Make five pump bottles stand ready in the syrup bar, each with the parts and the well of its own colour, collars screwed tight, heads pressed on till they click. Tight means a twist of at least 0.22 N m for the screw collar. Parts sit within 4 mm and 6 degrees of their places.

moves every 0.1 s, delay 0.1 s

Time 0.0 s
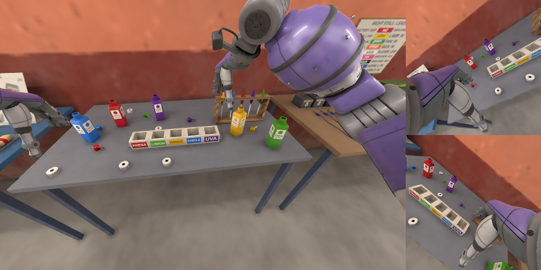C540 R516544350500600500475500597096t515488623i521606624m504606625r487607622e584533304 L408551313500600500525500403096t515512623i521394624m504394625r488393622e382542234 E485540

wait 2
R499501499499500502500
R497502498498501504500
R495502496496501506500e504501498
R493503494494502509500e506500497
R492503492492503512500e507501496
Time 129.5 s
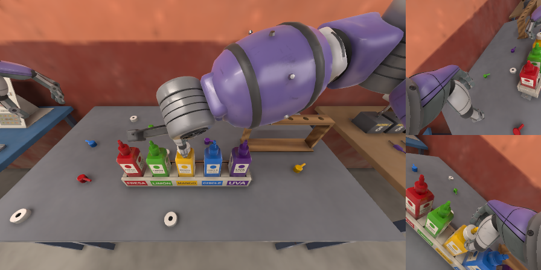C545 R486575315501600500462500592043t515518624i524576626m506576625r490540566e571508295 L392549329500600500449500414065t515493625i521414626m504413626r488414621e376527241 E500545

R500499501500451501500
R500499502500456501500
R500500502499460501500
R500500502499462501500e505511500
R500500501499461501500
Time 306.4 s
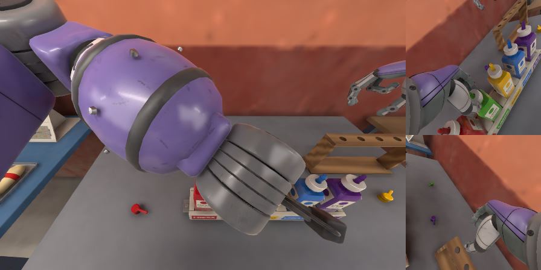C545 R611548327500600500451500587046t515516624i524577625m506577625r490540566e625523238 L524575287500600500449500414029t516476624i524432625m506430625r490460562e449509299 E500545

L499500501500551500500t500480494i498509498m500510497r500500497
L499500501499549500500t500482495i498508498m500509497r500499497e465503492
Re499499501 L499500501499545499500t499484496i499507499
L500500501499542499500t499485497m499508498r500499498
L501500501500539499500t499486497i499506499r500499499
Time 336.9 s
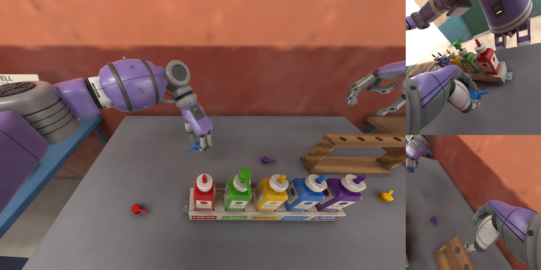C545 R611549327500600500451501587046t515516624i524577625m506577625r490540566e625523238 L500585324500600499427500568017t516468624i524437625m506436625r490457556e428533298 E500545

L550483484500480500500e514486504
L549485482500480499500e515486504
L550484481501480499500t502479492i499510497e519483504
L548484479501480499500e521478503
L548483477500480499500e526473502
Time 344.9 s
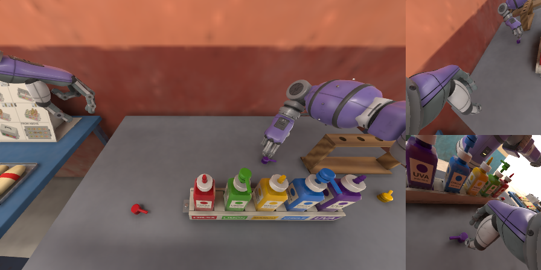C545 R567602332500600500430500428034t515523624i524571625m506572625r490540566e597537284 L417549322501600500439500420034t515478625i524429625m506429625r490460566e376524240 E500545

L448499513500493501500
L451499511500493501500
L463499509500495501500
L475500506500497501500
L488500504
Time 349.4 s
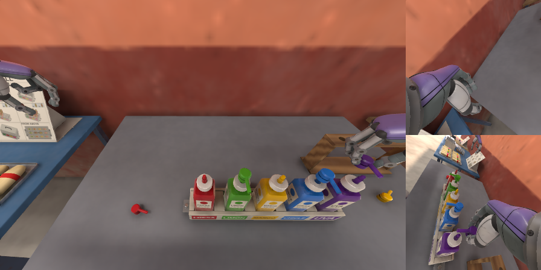C545 R592561293500600500414500550018t516530624i524563625m506563625r490544555e626530213 L391549329500600500449500414034t515478625i524429625m506429625r490460566e376524240 E500545

Rt501516496i499493498m500492497
R499500498t501518495i499492498m500491497
R500502488500498501500
R501504478501497503500
R501505482501497503500t501516495
R500504492t501515495i498493497m500491496
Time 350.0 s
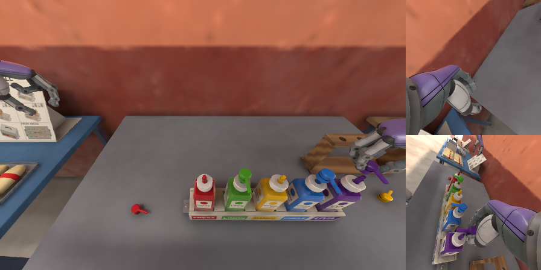C545 R592562288498600501413498548018t516530624i524563625m506564625r490544555e625531208 L391549329500600500449500414034t515478625i524429625m506429625r490460566e376524240 E500545

R500504500t501514496i498493498m500492497
R500505501
R500504500m500492497
R500504500
hold
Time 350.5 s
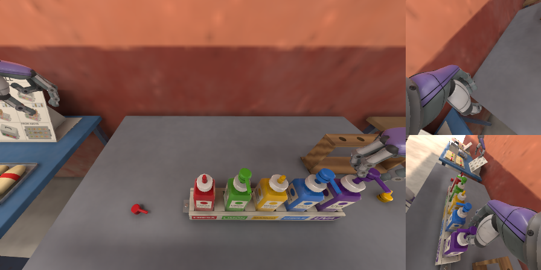C545 R592565286497600501412497547018t516530624i524563625m506564625r490544555e625531206 L391549329500600500449500414034t515478625i524429625m506429625r490460566e376524240 E500545

Rt500515495
Rt501518494i499492497m500491496
Rt501519494i499490497m500490496
R500502500t501521493m499489495
R500505500i498490497
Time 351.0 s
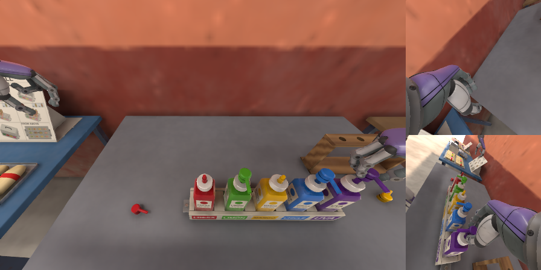C545 R592565286497600501412497547018t516530624i524563625m506564625r490544555e625531206 L391549329500600500449500414034t515478625i524429625m506429625r490460566e376524240 E500545

R500508500
R500510500
R501511500t501522493
R501509500t501523492i498490496
R500504500
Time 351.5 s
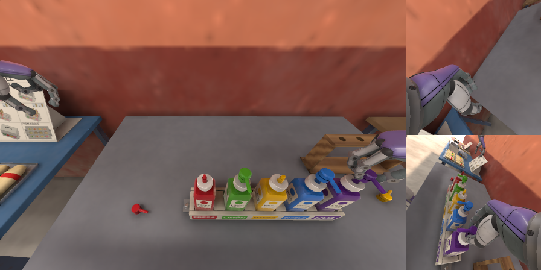C545 R592567286497600501412497547017t516530624i524562625m505563624r490544555e625531206 L391549329500600500449500414034t515478625i524429625m506429625r490460566e376524240 E500545

R500502500t501524491i498489496m500489495
R501500500t502525491m500488495
Rt502526490i499488496m500487495
hold
Rt500518494i499491497m501490496
Rt500516495i498492498m501491497
Rt500513496i498494498m500492497
Rt500505499i500498499m499497499
Rt500500499i501500500m499500500
Rt500499500i500501500m500501500
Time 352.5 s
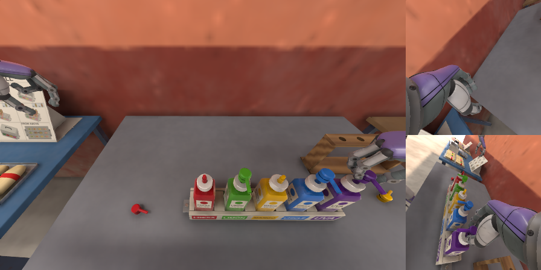C545 R592567286497600501412497547020t516529624i525564625m505565625r490544555e625531206 L391549329500600500449500414034t515478625i524429625m506429625r490460566e376524240 E500545

Rt500499500i500502500m500502500
Rt500498500i500502500m500502500
R500498500t500498500i500502500m500503500
R500485500t500495500i500505500m500506500r500498504
R500472501m500504500r500497506
R500470501i499504500r500497506
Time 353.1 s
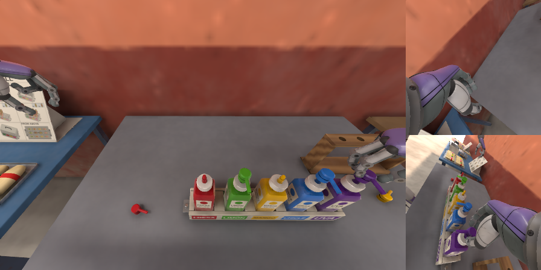C545 R592563286497600501412497547029t516525624i524568625m506570625r490542558e625531206 L391549329500600500449500414034t515478625i524429625m506429625r490460566e376524240 E500545

R499477500m501500500r500499506
R500486500t500499500
Rr500500503
hold
Rr500500501
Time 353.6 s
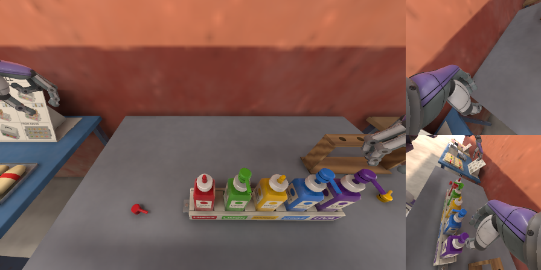C545 R592555286497600501412497547033t515523624i524571625m507571625r490540566e626530209 L391549329500600500449500414034t515478625i524429625m506429625r490460566e376524240 E500545

hold
B498497500
B495492500
B491485500
B488479500
B485475500
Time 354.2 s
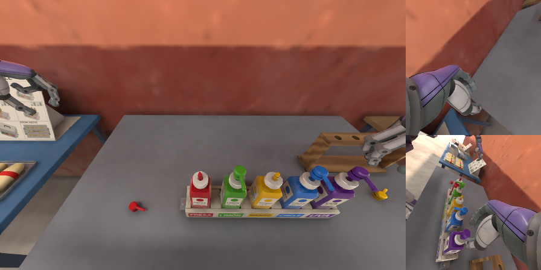C545 R592555286497600501412497547033t515523624i524571625m507571625r490540566e626530209 L391549329500600500449500414034t515478625i524429625m506429625r490460566e376524240 E500545

B482470500
B480467500
B479464500
B479463500
B478463500
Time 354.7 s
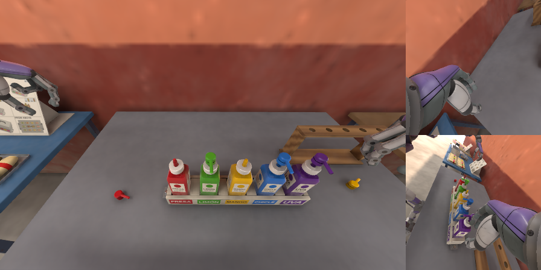C545 R592555286497600501412497547033t515523624i524571625m507571625r490540566e625530209 L391549329500600500449500414034t515478625i524429625m506429625r490460566e376524240 E500545

B478463500
R500500499 B480466500
B481468500
B483471500
B486476500
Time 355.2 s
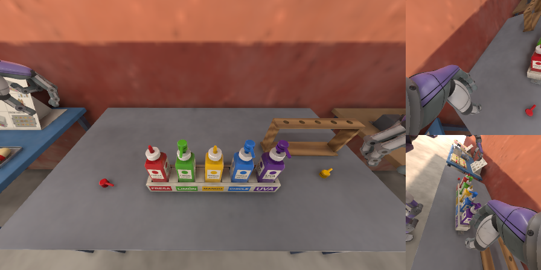C545 R592555286497600501412497547033t515523624i524571625m507571625r490540566e625530209 L391549329500600500449500414034t515478625i524429625m506429625r490460566e376524240 E500545

B489481500
B492487500
hold
hold
hold
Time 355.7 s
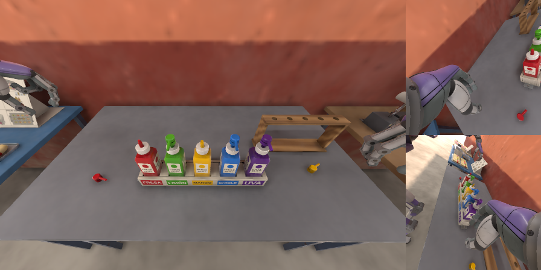C545 R592555286497600501412497547033t515523624i524571625m507571625r490540566e625530209 L391549329499600500449500414034t515478625i524429625m506429625r490460566e376524240 E500545

hold
hold
R501498500500501500500 L501501499
R502490505500504498500 L503510496500498500500
R504482511499508497500 L505521491500495500500
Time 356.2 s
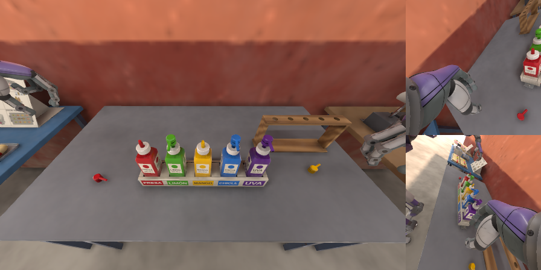C545 R592554287497600501412497548033t515523624i524571625m507571625r490540566e625530209 L392549329500600500449500414034t515478625i524429625m506429625r490460566e376524240 E500545

R510485522499512498500 L507536487500494500500
R515492534500515499500 L509548484500494499500
R519498543500516499500 L510555483500493499500
R520500546500516500500 L510555483500493500500
R521501547500517500500 L510554483500493500500
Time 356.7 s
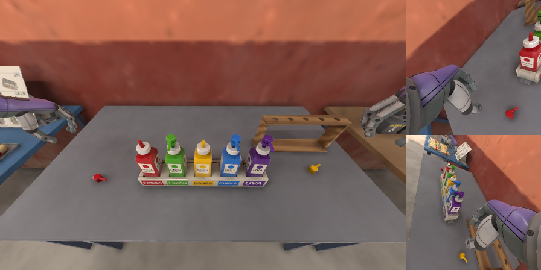C545 R599549302500600500426500567033t515523624i523571625m507571625r490540566e627527219 L396571321500600500459500409034t515478625i524429625m506429625r490460566e374528229 E500545

R522500547501517499500 L510555483500493500500
R520500544501515499500 L510551484501494500500
R517500538501513499500 L509546486501495500500
R513500529501510500500 L507535488500495499500
R509500520501507500500 L505524492
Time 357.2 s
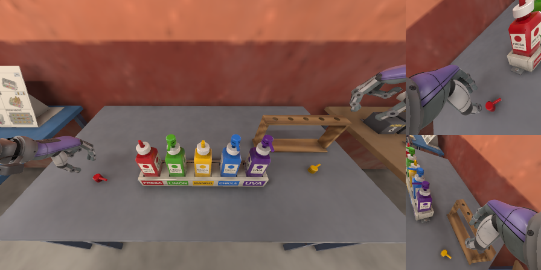C545 R610549325499600500448500585033t515523624i523571625m507571625r490540566e626525237 L401599312500600500470500404034t515478625i524429625m506429625r490460566e374529222 E500545

R505501510 L502512496500498500500
hold
R500500500500501499500
hold
hold
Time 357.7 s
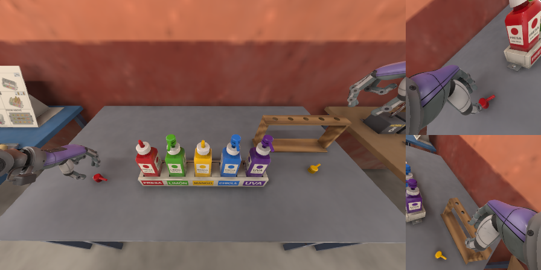C545 R611549328500600500451500587033t515523624i523571625m507571625r490540566e625525239 L402602311500600500472500404034t515478625i524429625m506429625r490460566e374529222 E500545

hold
hold
hold
L499500501
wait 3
L500512499500501500500
L500524499
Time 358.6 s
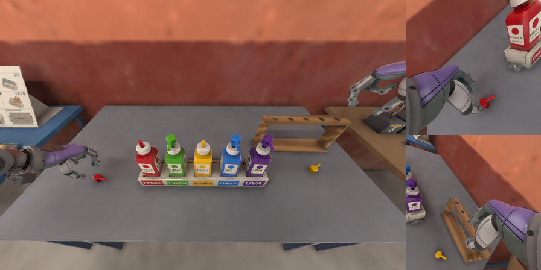C545 R611549328500600500451500587033t515523624i523571625m507571625r490540566e625525239 L401602312500600500472500404034t515478625i524429625m506429625r490460566e374529222 E500545

L499530499500501500500
L500527500t500497500i500501501m500502501
L500520500t500494500i500507501m500508501
L500512500i500510500m500505500
L499505500t500495500i500507500m500506500
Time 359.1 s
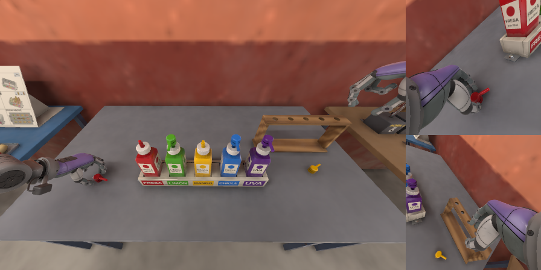C545 R611549328500600500451500587033t515523624i523571625m507571625r490540566e625525239 L401615312500600500471500404026t515474625i524432626m506433626r490460566e374531227 E500545

Lt500495500i500504500m500504500
Lt500495499i499503499m500503499
Lt501486496i498507498m500506497r500500498
L500498500500501500500t502479492i498511496m499510495r500500497
L500485500500504500500t502481494i498510497m499509496
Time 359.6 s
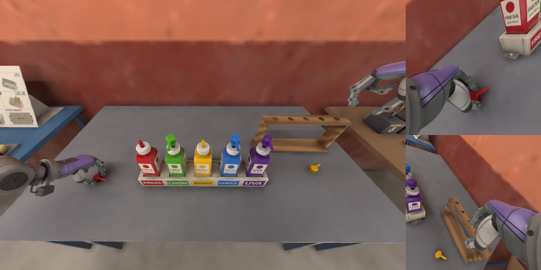C545 R611549328500600500451500587033t515523624i523571625m507571625r490540566e625525239 L401616312500600500471500404020t515471625i524437626m506436625r490460566e374531227 E500545

L500469501500507500500t502481494i498512496m500510496r500500497
L500454501500512500500t502480493m500511496r500500497
L500446500500516500500
L500442500500518500500r500500497
L500441500500518500500
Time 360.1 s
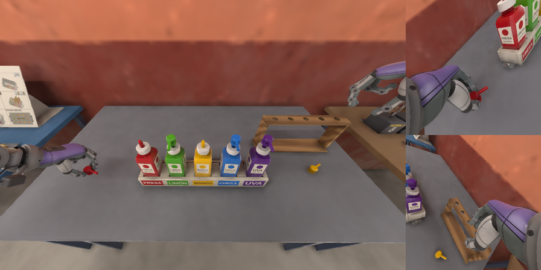C545 R611549328500600500451500587033t515523624i523571625m507571625r490540566e625525239 L401599312500600500456500410018t515470624i524437625m506437625r490459561e374528222 E500545

L501442500500518499500
L501443500499518499500t501481494m500510496r500499498
L504445501499519500500
L510452502499520500500
L524461505500520500500r500499498
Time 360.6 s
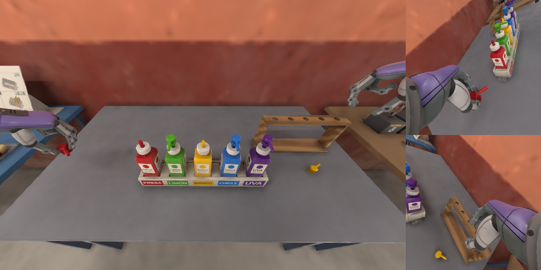C545 R611549328500600500451500587033t515523624i523571625m507571625r490540566e625525239 L402567312500600501427500432018t515470624i524437625m506437625r490459557e374527226 E500545

L538471507500519500500i499511497
L550483508499519500500t500482494m499509496r500499499
L555494509499518500500e506499538
L559499509500518500500i498510497e508497539
L557500509500517500500t501486496i498508497m500507497
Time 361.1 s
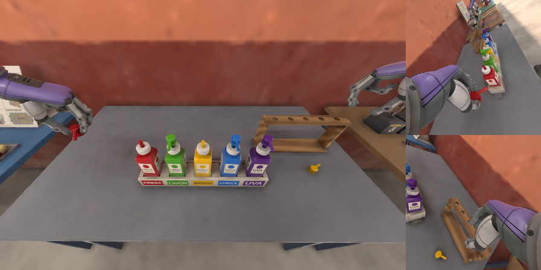C545 R611549328500600500451500587033t515523624i523571625m507571625r490540566e625525239 L422557315500600500409500458018t515470624i524438626m506437625r490457556e376527241 E500545

L558500508500518500500t501488497i498506498m500506498
L556500508500517499500i499506498
L551502508500517499500t501487497i499507498
L542505507500515499500t501486496e519499533
L527511504500512500500t501485496m500507497
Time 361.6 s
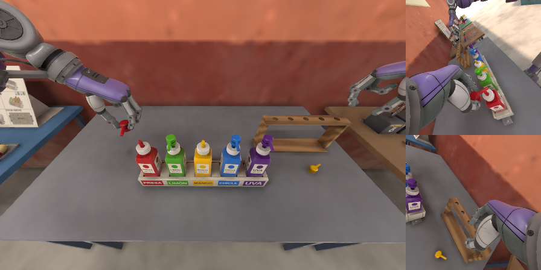C545 R611549328500600500451500587033t515523624i523571625m507571625r490540566e625525239 L453557319500600500400500491018t514471624i524438625m506437625r490457556e386526266 E500545

L513515502500508500500t501484495i499508497m500508497
L504512500
hold
Lt502483495i498508498
Lt501487496i498507498m500507497
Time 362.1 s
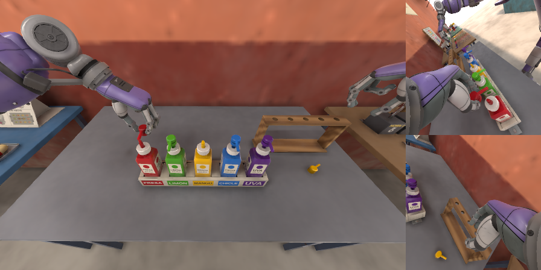C545 R611549328500600500451500587033t515523624i523571625m507571625r490540566e625525239 L459562320500600500400500501018t514471624i525438625m506437625r490457556e389528269 E500545

L499500499
L493501490501501498500
L489503481501502496500m500506498
L491504484
L496504493t502485496m500507498
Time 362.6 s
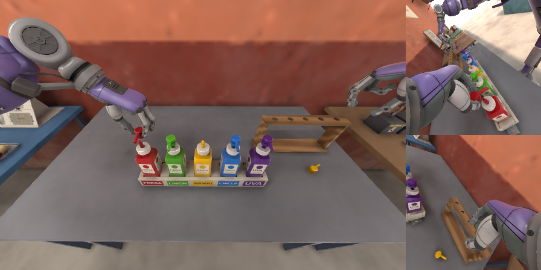C545 R611549328500600500451500587033t515523624i523571625m507571625r490540566e625525239 L456562316503600501400503502018t515471624i524438625m506437625r490457556e385529264 E500545

L500504500
L500505501
L500505500
L500504500
Lt501486496
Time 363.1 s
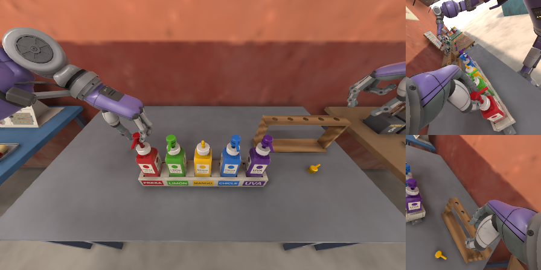C545 R611549328500600500451500587033t515523624i523571625m507571625r490540566e625525239 L456565315503600501400503502018t515471624i524438625m506437626r490457556e384530263 E500545

hold
hold
L500505500t501483495i498509497m500508496
L500509500t501481494i498510497m500509496
L499510500
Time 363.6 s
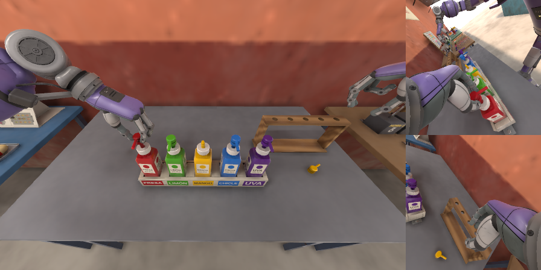C545 R611549328500600500451500587033t515523624i523571625m507571625r490540566e625525239 L456565315503600501400503502018t515471624i524438625m506437625r490457556e384530263 E500545

L499511500499500500500t501480494
Lt502479494i498510497m500509497
L500506500t502479493
L500501500
L500500500
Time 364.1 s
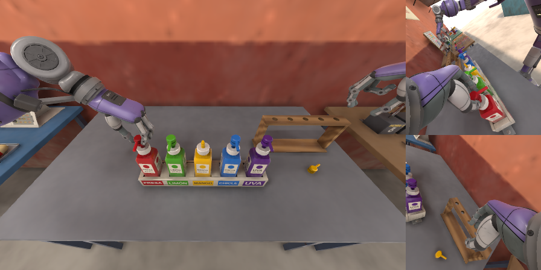C545 R611549328500600500451500587033t515523624i523571625m507571625r490540566e625525239 L456567315504600500400504502018t515470624i523438625m506437625r490457556e384531262 E500545

Lt501480494
L500500500
hold
Lt501482494i499510497
Lt501486496i499508498m499507497
Lt500495499i500503499m500502499
Lt500501500i499499500m500499500
Lt500501500i499498500
Lt500502500i499498500m500498500
Lt500502500i500498500m500498500
Lt500503500i500497500m500497500
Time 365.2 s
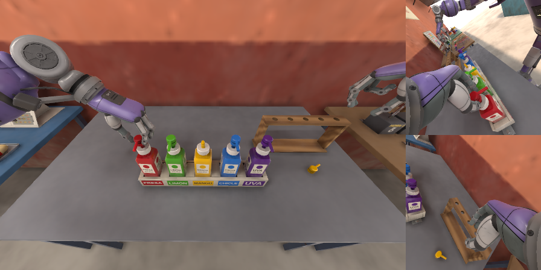C545 R611549328500600500451500587033t515523624i523571625m507571625r490540566e625525239 L456567315504600500400504502024t515473624i523435626m506434626r490457556e384531262 E500545

Lt500502500i500498500
Lt500501500i500498500r500502504
Lt500499500r500503506
R500502500500499500500 L500498500t500501500i500497500m500498500r500502507
R501509498500496500500 L500486500500497502500t500503500i500497500m500496500r500500506
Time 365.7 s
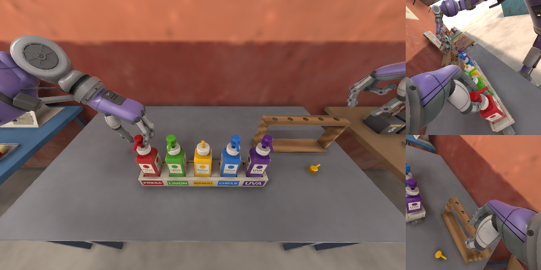C545 R611549328500600500451500587033t515523624i523571625m507571625r490540566e625525239 L456567315504600500400504502027t515475624i523432626m506432626r490460560e384531262 E500545

R501519496500492500500 L500472501500494504500
R501535494500489500500 L496461501500488503500
R501548493500487500500 L489460502500484501500r500500501e495484491
R500556493500487500500 L477471505500481500500e491488482
R500557492500487500500 L466486507500480500500
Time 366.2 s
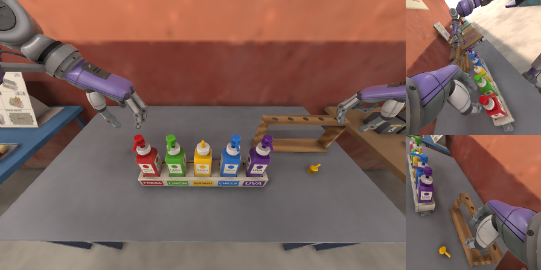C545 R611565325500600500436500577033t515523624i523571625m507571625r490540566e626527236 L452551315500600500401500484034t515478624i523429626m506428626r490459565e384525261 E500545

R500556492500487500500 L457496510500480500500
R500557492500486500500 L451500511500480500500
R500552494500487500500 L450500511500481500500
R500547494500489500500 L450500511500481500500
R500535495501492500500 L451500511500481500500
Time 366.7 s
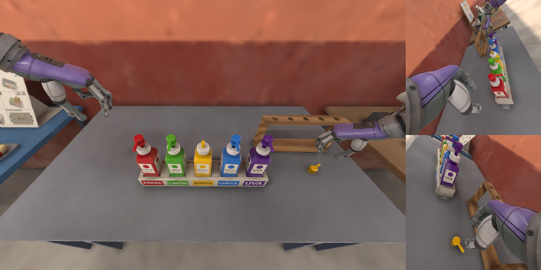C545 R611596321500600500419500559033t515523624i523571625m507571625r490540566e625533239 L426549321501600500415501447034t515478624i523429626m506428626r490460566e378525247 E500545

R500524496500494500500 L451501511500481501500
R500512499 L450500511500481501500
L451500511500481500500
L453500510500482500500
L459500509500484501500
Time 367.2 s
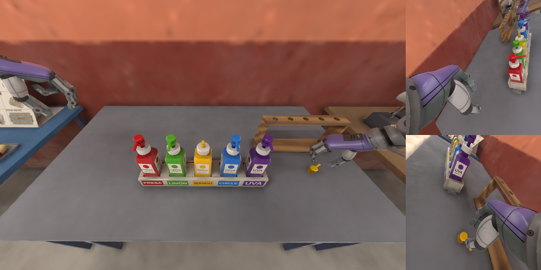C545 R611603320500600500416500554033t515523624i523571625m507571625r490540566e625535240 L403549326501600500436500423034t515478624i523429626m506428626r490460566e376526242 E500545

L469500507500487501500
L479500505500491501500
L489500502
L497500501
L500500500501500500500
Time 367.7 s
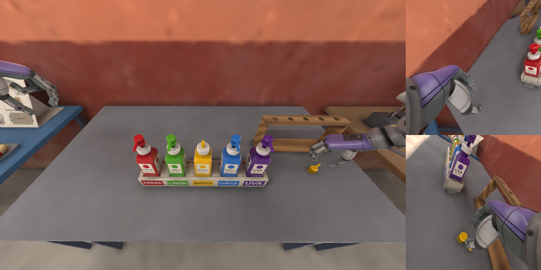C545 R611603320500600500416500554033t515523624i523571625m507571625r490540566e625535240 L391549329500600500449500414034t515478624i523429626m506428626r490460566e376526241 E500545

hold
hold
R500512499500501500500
R500524500
R500529500500501500500
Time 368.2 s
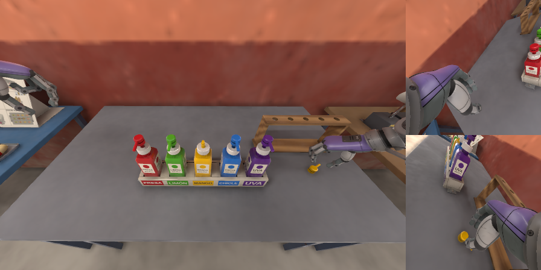C545 R611606320500600500417500555033t515523624i523571625m507571625r490540566e625535241 L391549329500600500449500414034t515478624i523429626m506428626r490460566e376526241 E500545

R500526500t500501500i500498500m500498500
R500520499t500507500i500493500m500492500
R500513500t500501500i500500501m500499500e499501506
R500506500t500510498i500496499m500496498r500500499 Le499498500
Rt499502500i500497500m500497500r500500501
